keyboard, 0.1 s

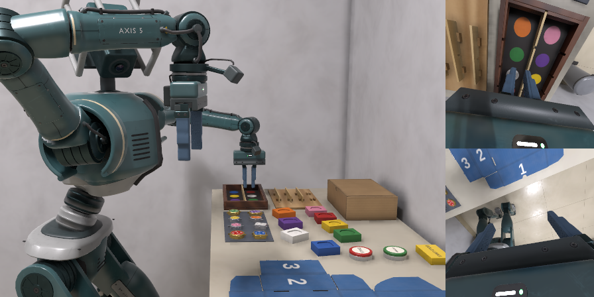R -59 133 823, 0 100 0, -12 0 -99, 110. L 92 387 1584, 0 100 -3, -100 0 -1, 17. Base. Camera 1246, 0 16 99, 100 1 0

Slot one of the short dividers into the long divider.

L> d20 r2 s3
